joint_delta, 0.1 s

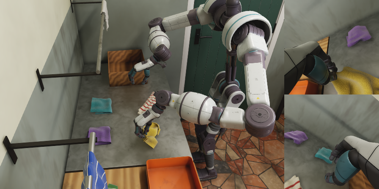R joints 70 33 -87 125 16 -92 88, 570 18 1009, 22 0 -98, 98 0 22, 44, tips 21 26 153, 30 90 155, 6 90 155. L joints 30 68 -42 118 27 -69 70, 577 401 923, 2 2 -100, -94 -34 -2, 0, tips 23 -43 154, 34 -63 155, 6 -63 154. Torso joints 566. Base. Camera 666 1351 1913, -7 -79 -60, -100 10 -1

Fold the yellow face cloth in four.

R502500501501500498499499t501499500m500500500 L526523503524533507474500t501472490i495518492m500507496 T499 B500500500
